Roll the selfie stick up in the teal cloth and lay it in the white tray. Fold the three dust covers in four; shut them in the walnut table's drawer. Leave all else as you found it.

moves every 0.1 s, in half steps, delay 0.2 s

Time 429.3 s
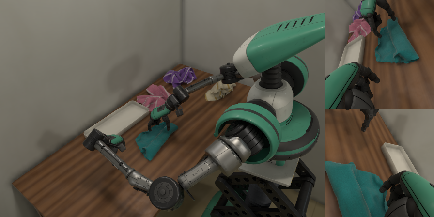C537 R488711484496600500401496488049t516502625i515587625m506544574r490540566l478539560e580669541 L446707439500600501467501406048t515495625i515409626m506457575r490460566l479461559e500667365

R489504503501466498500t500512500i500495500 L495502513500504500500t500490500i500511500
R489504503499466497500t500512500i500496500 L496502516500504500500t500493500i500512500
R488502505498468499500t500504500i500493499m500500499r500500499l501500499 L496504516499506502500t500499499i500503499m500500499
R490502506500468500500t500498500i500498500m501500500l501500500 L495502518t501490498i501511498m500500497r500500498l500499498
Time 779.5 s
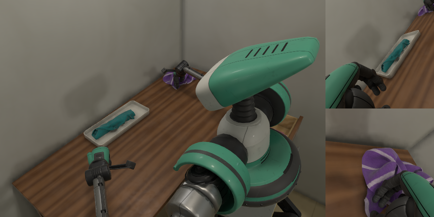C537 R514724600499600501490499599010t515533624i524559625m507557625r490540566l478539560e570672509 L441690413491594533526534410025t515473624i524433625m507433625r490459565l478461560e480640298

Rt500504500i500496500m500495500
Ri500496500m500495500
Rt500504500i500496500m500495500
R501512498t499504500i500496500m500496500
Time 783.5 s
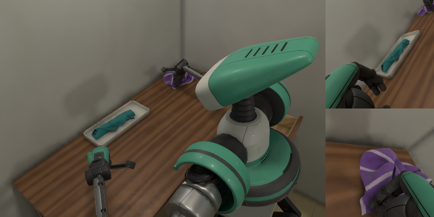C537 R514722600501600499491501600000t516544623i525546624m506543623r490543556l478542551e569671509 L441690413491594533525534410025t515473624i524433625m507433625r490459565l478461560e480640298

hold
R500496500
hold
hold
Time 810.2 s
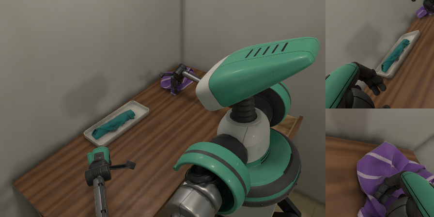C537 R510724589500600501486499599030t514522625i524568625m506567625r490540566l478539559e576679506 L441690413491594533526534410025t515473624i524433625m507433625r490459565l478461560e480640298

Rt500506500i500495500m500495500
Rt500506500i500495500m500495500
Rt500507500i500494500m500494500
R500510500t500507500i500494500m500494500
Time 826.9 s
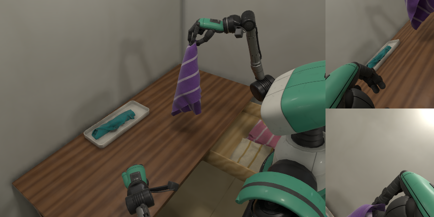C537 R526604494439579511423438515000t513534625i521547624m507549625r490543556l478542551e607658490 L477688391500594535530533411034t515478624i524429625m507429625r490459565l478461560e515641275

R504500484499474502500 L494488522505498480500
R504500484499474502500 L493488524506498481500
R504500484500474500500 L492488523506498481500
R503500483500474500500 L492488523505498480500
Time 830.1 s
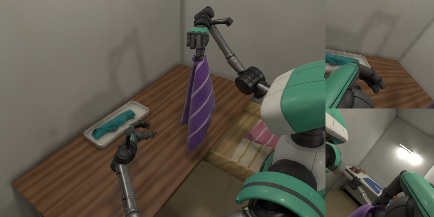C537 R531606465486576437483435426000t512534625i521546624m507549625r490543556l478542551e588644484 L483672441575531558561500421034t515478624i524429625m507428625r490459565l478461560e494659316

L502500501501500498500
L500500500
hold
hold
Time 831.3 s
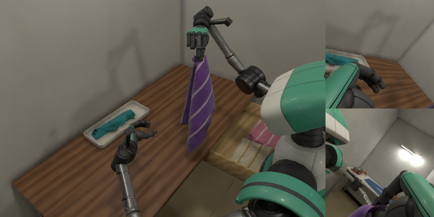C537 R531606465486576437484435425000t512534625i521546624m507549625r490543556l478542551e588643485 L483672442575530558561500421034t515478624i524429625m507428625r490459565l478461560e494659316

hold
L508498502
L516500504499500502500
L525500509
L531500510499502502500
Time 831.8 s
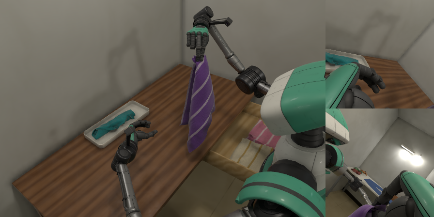C537 R531606465486576437484435425000t512534625i521546624m507549625r490543556l478542551e588643485 L484672442576530558561500421034t515478624i524429625m507428625r490459565l478461560e494659316

L536502513
L538502514497502501500
L538502514
L536502513499502502500
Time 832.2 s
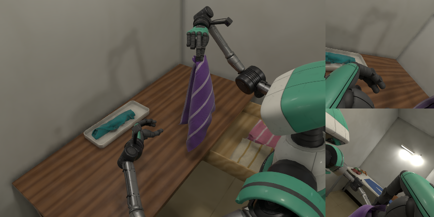C537 R531606465486576437484435425000t512534625i521546624m507549625r490543556l478542551e588643485 L490672444576532557560500420034t515478624i524429625m507428625r490459565l478461560e494659317

L537502512
L535502511499502502500
L531500510
L525500509e496488507
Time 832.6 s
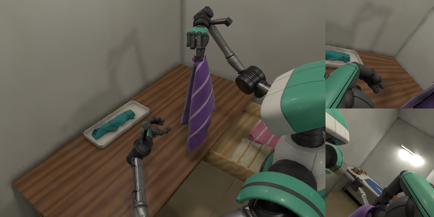C537 R531606465486576437484435425000t512534625i521546624m507549625r490543556l478542551e588643485 L498673447576533556559500419034t515478624i524429625m507428625r490459565l478461560e493658318

L515500506
L506500501
hold
L500500500
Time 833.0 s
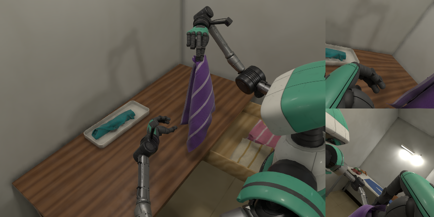C537 R531606465486576437484435425000t512534625i521546624m507549625r490543556l478542551e588643485 L504673449576534555559500419034t515478624i524429625m507428625r490459565l478461560e493656319

hold
hold
L503500504
L505502507
L509506512
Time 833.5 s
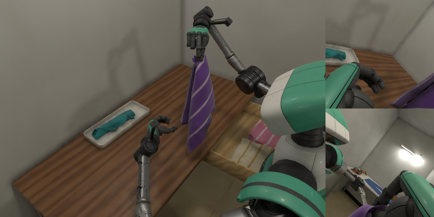C537 R531606465486576437484435425000t512534625i521546624m507549625r490543556l478542551e588643485 L504673449576534555559500419034t515478624i524429625m507428625r490459565l478461560e493656319

L510508515499500502500
L509508517
L511506518
L514508517
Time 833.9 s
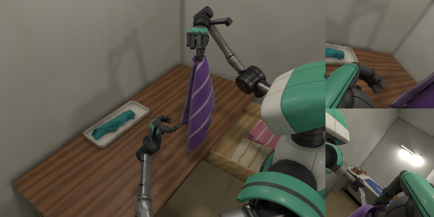C537 R531606465486576437484435425000t512534625i521546624m507549625r490543556l478542551e588643485 L506675452576534555558500419034t515478624i524429625m507428625r490459565l478461560e492656321

L517508514
L517508514
L518506513
L518508513
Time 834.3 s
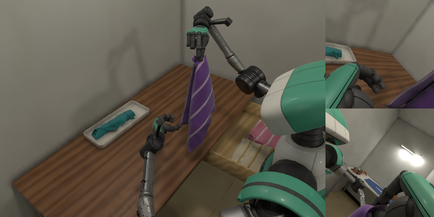C537 R531606465486576437484435425000t512534625i521546624m507549625r490543556l478542551e588643485 L509677455576534555558500419034t515478624i524429625m507428625r490459565l478461560e492656325

L518506513
L515506511
L509504508
L507502504
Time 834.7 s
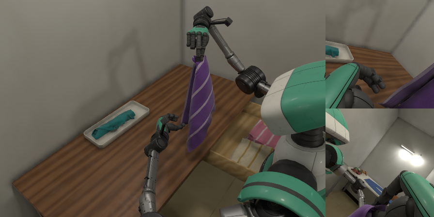C537 R531606465486576437484435425000t512534625i521546624m507549625r490543556l478542551e588643485 L513678458576534555558500419034t515478624i524429625m507428625r490459565l478461560e492656328

hold
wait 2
Lt500495500i500504500m500505500
hold
Li500505500
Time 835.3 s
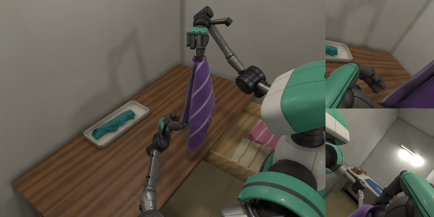C537 R531606465486576437484435425000t512534625i521546624m507549625r490543556l478542551e588643485 L514679459576534555559500419034t515478624i524429625m507428625r490459565l478461560e492656329

Lt500496500i500505500m500505500
Li500505500
Lt500497500i500505500m500505500
Lt500496500i500505500m500505500
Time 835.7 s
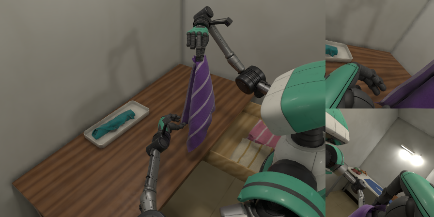C537 R531606465486576437484435425000t512534625i521546624m507549625r490543556l478542551e588643485 L514679459576534555559500419024t515473624i524434625m507434625r490459565l478461560e492656329

Li500505500m500505500
Lt500496500i500505500m500505500
Lt500496500i500505500m500505500
Lt500496500i500505500m500505500
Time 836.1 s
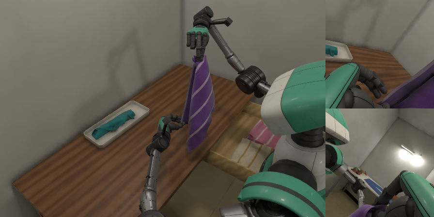C537 R531606465486576437484435425000t512534625i521546624m507549625r490543556l478542551e588643485 L514679459576534555559500419013t515468624i524440625m507440625r490459565l478461560e492656329

Lt499496500i500505500m500505500
Lt499496500i500506500m500505500
Lt500496500i500506499m500505500
Lt500495500i500506499m500505500
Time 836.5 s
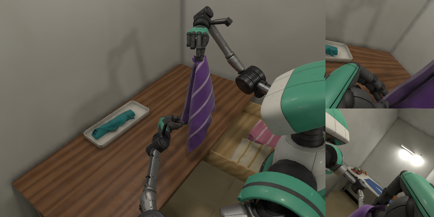C537 R531606465486576437484435425000t512534625i521546624m507549625r490543556l478542551e588643485 L514679459576534555559500419002t515464624i524446626m507447625r490459565l478461560e492656329

Lt500494500
Li499502499m499502499
Lt501484495i497506498m498509496r500500499l501500499
Lt503474489i496510495m498514492r500500497l501500497
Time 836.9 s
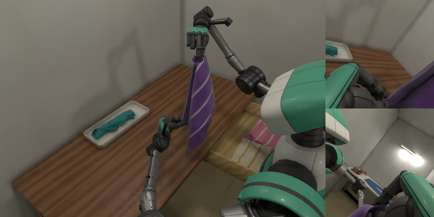C537 R531606465486576437484435425000t512534625i521546624m507549625r490543556l478542551e588643485 L514679459576534555559500419000t515463626i525452625m507450627r490459565l478461560e492656329

Lt505466484i495514493m498518490
Lt504468485r500500497l501500497
Li494515493m499513492r500500497l501500497
hold
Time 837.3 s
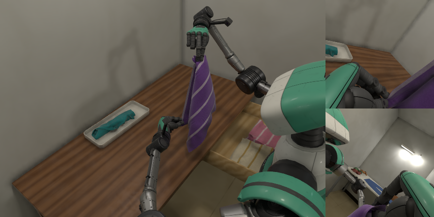C537 R531606465486576437484435425000t512534625i521546624m507549625r490543556l478542551e588643485 L514679459576534555559500419000t516460625i524451625m505454625r490459563l479461557e492656329

Lr500499497l500500498
Lr500499497l500500498
Ll500499498
Lr500499498l500499498
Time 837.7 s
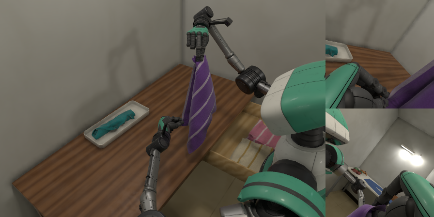C537 R531606465486576437484435425000t512534625i521546624m507549625r490543556l478542551e588643485 L514679459576534555559500419000t516460625i525452625m506454625r490459560l479461555e492656329

Lr500499498
Ll500499499
Lr500499499
Ll500499499
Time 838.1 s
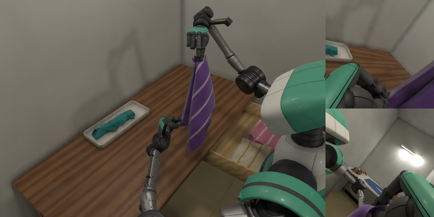C537 R531606465486576437484435425000t512534625i521546624m507549625r490543556l478542551e588643485 L514679459576534555559500419000t516460625i525452625m506454625r490458557l479460552e492656329

Ll500499499
hold
hold
hold
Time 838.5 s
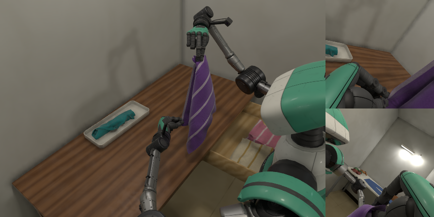C537 R531606465486576437484435425000t512534625i521546624m507549625r490543556l478542551e588643485 L514679459576534555559500419000t516460625i525452625m506454625r490457556l478459551e492656329

hold
hold
hold
hold
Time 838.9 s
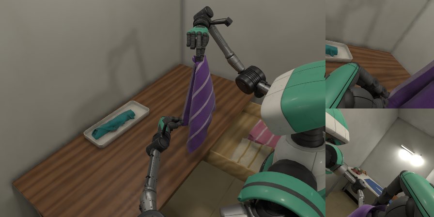C537 R531606465486576437484435425000t512534625i521546624m507549625r490543556l478542551e588643485 L514679459576534555559500419000t516460625i525452625m506454625r490457556l478458551e492656329

hold
hold
hold
R508500507497504496500 L497494498501500503500
R515502518494510494500 L490486497499498506500
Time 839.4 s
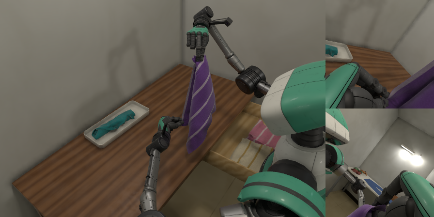C537 R531606465486576437484435425000t512534625i521546624m507549625r490543556l478542551e588643485 L514679459576534555559500419000t516460625i525452625m506454625r490457556l478458551e492656329

R524506527489516491500 L483480493498496512500
R529508535486520488500 L479474493497496517500
R531508538485522487500 L474468490498496520500e493440492
R531508538483524486500 L474464490497496521500e495432488
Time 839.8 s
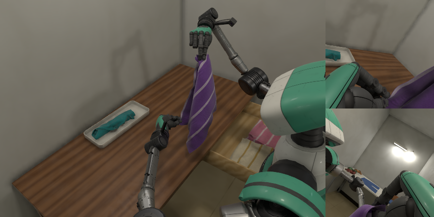C537 R535607469484573434473432431000t512534625i521546624m507549625r490543556l478542551e592646486 L511676458573540556560503420000t516460625i525452625m506454625r490457556l478458551e491651328

R532512537483524486500 L474462490496494523500
R530514536483524486500 L475460491496494523500
R528516536483524486500 L477456492497494521500
R526520535486524485500 L479454493497494521500
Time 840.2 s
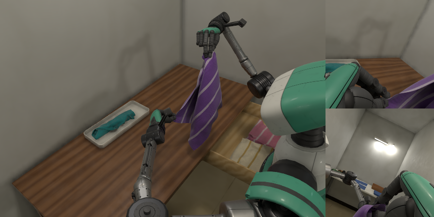C537 R542609477479567428455428447000t512534625i521546624m507549625r490543556l478542551e603653490 L504669456563552558562512422000t516460625i525452625m506454625r490457556l478458551e490637326

R524520534486524485500e566522505 L481452494496494523500
R525520533483524486500 L485450494496494523500
R524524532483524486500 L487448495497496521500
R522526531485526487500 L489448499497496521500
